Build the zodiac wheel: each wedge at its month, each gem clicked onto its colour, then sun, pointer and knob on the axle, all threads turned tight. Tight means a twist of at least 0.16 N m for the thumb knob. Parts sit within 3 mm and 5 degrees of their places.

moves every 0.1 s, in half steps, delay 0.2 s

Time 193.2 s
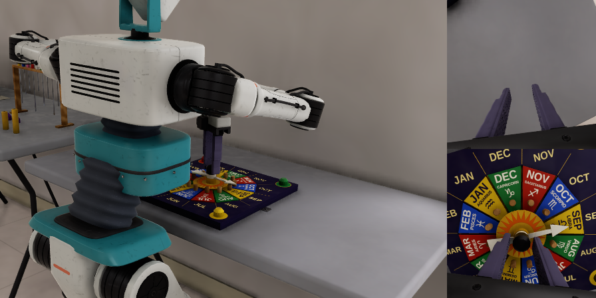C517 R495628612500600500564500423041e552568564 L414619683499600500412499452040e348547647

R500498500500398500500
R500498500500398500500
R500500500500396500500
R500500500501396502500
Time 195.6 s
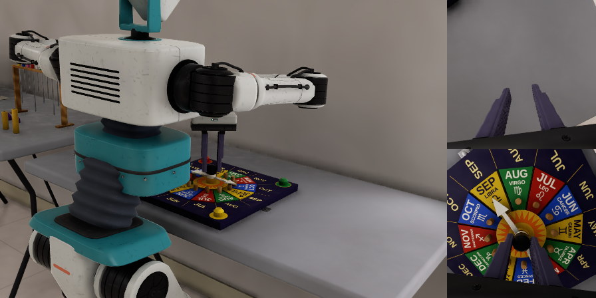C517 R495628612499600500401499485031e554556565 L414619683499600500412499452040e348547647

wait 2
R500500500500544500500
R500500500500590500500
R500500500500606500500
R500500500500608500500
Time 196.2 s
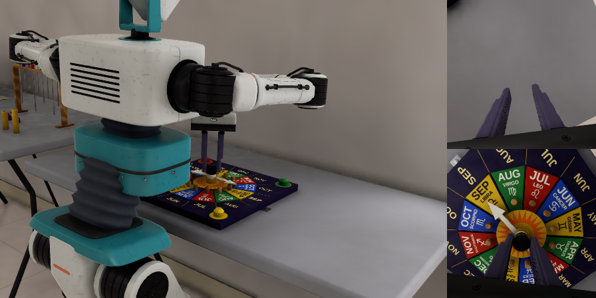C517 R495628612499600500402499517031e554557565 L414619683499600500412499452040e348547647

R500500500500608500500
R500500500500608500500
R500500500500608500500
R500500500500602500500
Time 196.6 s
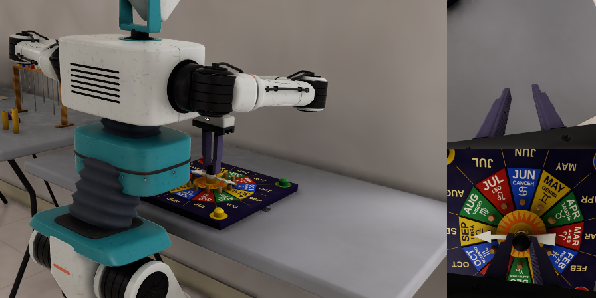C517 R495628612500600501444499583031e554558565 L414619683499600500412499452040e348547647

R500500500500578500500
R500500500500552500500
R500500500500538500500
R500500500498536501500
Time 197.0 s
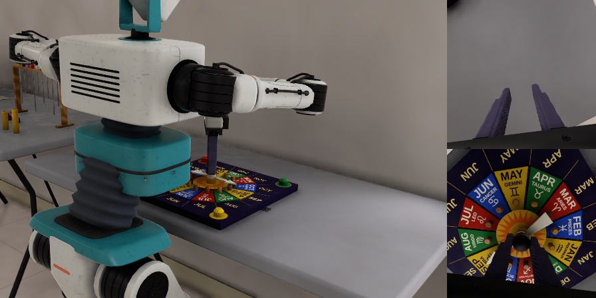C517 R495628612500600501500499600031e554560565 L414619683499600500412499452040e348547647

R500500500498536501500
R500500500500540500500
R500500500500564500500
R500500500498586501500e498500501
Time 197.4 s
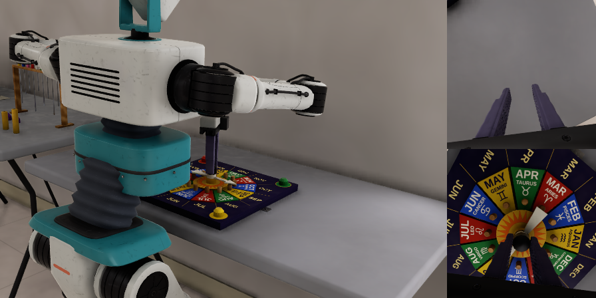C517 R495628612500600501528499596031e554561565 L414619683499600500412499452040e348547647

R500500500500574500500
R500500500500552500500
R500500500498540501500
R500500500500536500500
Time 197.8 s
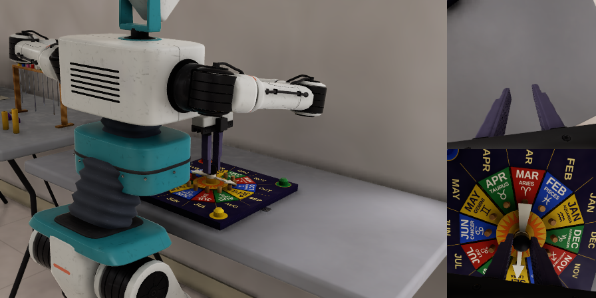C517 R495628612501600501569499572031e554561565 L414619683500600500412499452040e348546647

R500500500500534500500
R500500500498540501500
R500500500500566500500
R500500500500586500500
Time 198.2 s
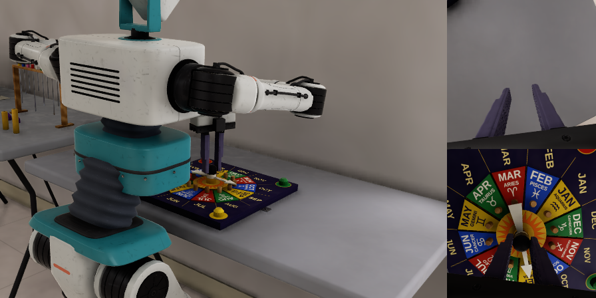C517 R495628612501600500589499546031e553562565 L414619683499600500412499452040e348546647

R500500500500574500500
R500500500500550500500
R500500500500538500500
R500500500500536500500
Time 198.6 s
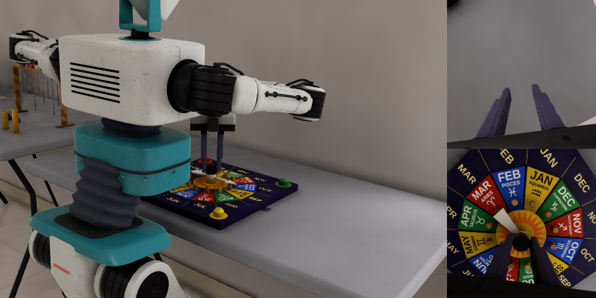C517 R495628612501600500600499496031e553564565 L414619683499600500412499452040e348546647

R500500500500536500500
R500500500500534500500
R500500500500526500500
R500500500500518500500
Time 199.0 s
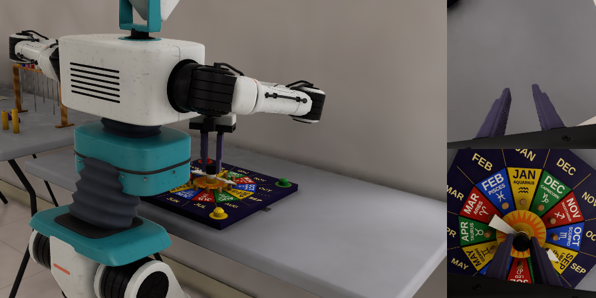C517 R495628612501600500595499469031e553565565 L414619683499600500412499452040e348546647

R500500500500514500500
R500500500501514502500
R500500500501514502500
R500500500500514500500
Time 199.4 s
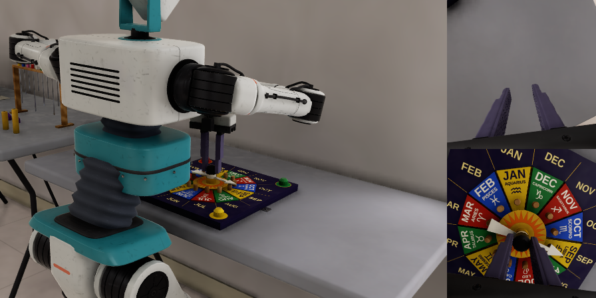C517 R495628612501600500591499458031e553566565 L414619683499600500412499452040e348546647

R500500500500524500500
R500500500500536500500
R500500500500542500500
R500500500500540500500
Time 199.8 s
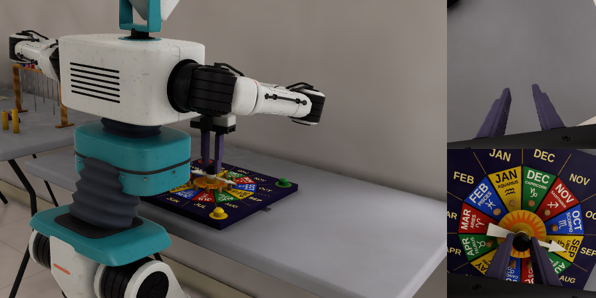C517 R495628612501600500581499442031e553566565 L414619683499600500412499452040e348546647

R500500500500530500500
R500500500500520500500
R500500500500494500500
hold
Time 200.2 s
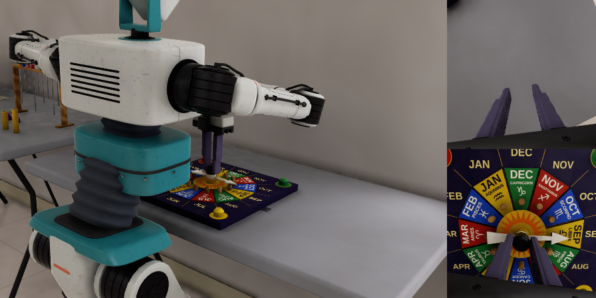C517 R495628612501600499566499425031e552567565 L414619683499600500412499452040e348546647

hold
hold
hold
R500500500500498500529
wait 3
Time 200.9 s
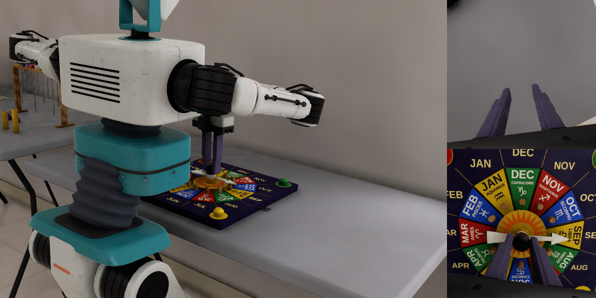C517 R495628612501600499570499428031e552567565 L414619683499600500412499452040e348546647

hold
hold
R500498500
R500490500
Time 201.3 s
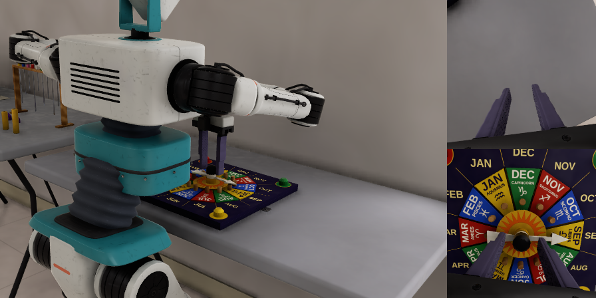C517 R495628612501600499570499429060e552567565 L414619683499600500412499452040e348546647

R503478498
R513462490500494500500
R528454478500486500500
R550462460500478500500
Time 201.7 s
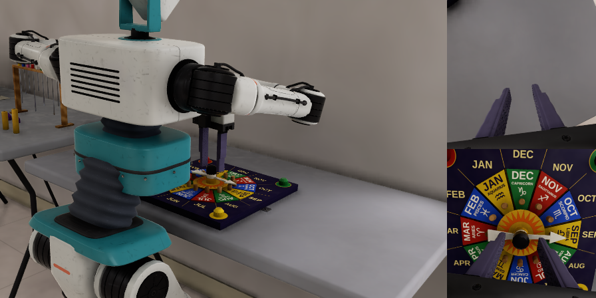C517 R496623611501600500572499430060e553565564 L414619683499600500412499452040e348546647

R568478447500474500500
R577492439498472501500
R579498438498472501500
R579500438499472498500
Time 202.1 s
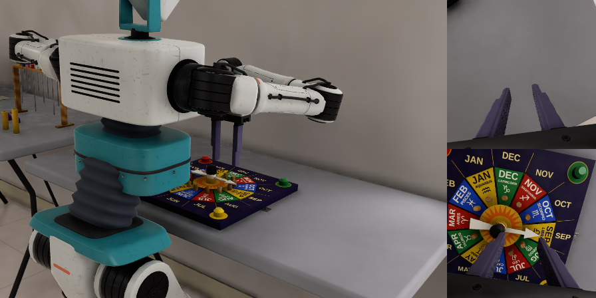C517 R509618600500600500583500445060e564561550 L414619683500600500412499452040e348546647

R579498438499472498500
R579492438499472498500
R577484439499472498500
R572470443499472498500
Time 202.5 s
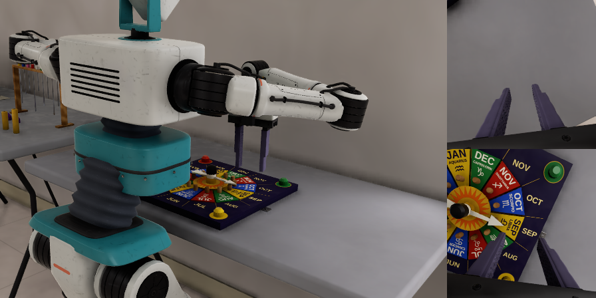C517 R527617587501600500593500463060e571560527 L414619683500600500412499452040e348546647

R560462453499476498500
R538470468497482500500
R519482485498490501500
R508492497500496500500
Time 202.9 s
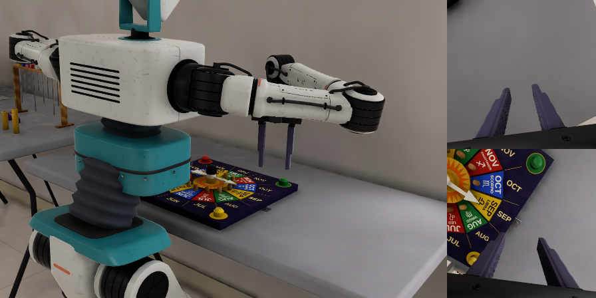C517 R539610576501600500598499480060e573556511 L414619683500600500412500452040e348546647

hold
hold
hold
hold
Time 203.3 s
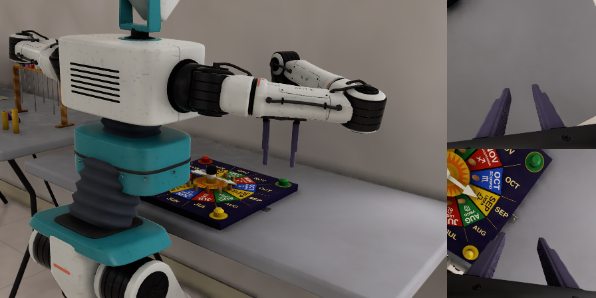C517 R540609576501600500598499482060e573555510 L414619683499600500412499452040e348546647

hold
hold
hold
hold
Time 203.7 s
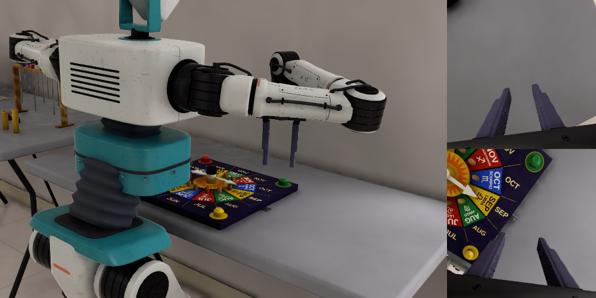C517 R540609576501600500598499482060e573555510 L414619683499600500412499452040e348546647

hold
hold
hold
hold
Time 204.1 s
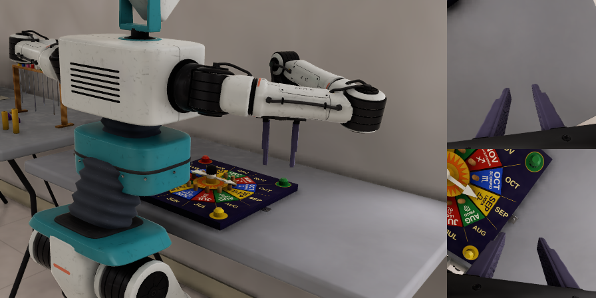C517 R540609576501600500598499482060e573555510 L414619683499600500412499452040e348546647

done
